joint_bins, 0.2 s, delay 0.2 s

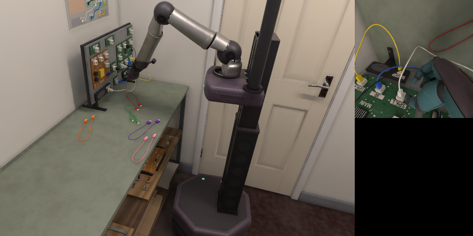R joints -5 64 -23 91 -121 19 -19, 644 -262 1020, 70 -71 -3, -9 -4 -100, 13, tips 15 27 124, 15 67 125, 6 43 74, -10 41 64, -22 40 58. Torso joints 865. Base. Camera 144 1252 1667, 9 -84 -53, -99 -15 7

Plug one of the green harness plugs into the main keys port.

127 126 129 132 126 130 129 34 128 128 128 128 128 128 128 128 128 128 127 128 128 128 129 128 128 128 128
